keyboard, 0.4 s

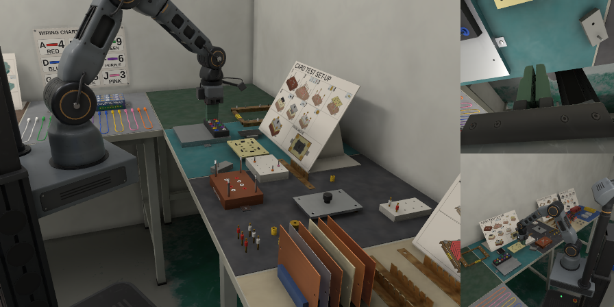R -63 411 1263, -2 100 -2, 30 -1 -95, 3. Base. Camera 557, 0 40 92, 100 1 0

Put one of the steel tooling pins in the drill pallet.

> a29 w55 e17 l1 x3
